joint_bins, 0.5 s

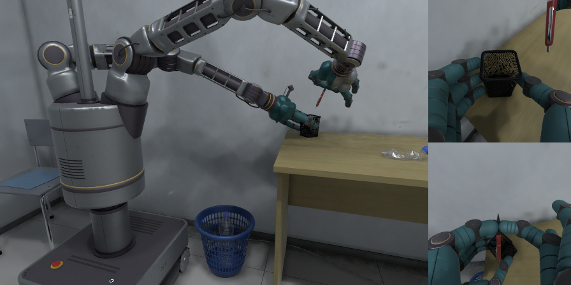R joints 105 48 54 70 29 55 7, 519 -931 1001, 90 17 -39, 1 -92 -38, 0, tips 0 -17 208, 37 124 232, 0 11 210, -37 125 232. L joints -50 102 40 50 43 -38 6, 518 -849 823, 56 -68 -47, -77 -63 0, 71, tips 0 52 232, 37 -49 235, 0 -48 234, -37 -46 235. Torso joints 16. Camera -897 -863 1106, 91 33 -27, 33 -94 -3

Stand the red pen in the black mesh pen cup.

107 171 141 78 124 181 93 0 128 128 128 128 128 128 128 128 128 128 128 128 128 128 128 129 128 128 128 71 128 128 128 128 128 128 128 128 128 128 128 128 128
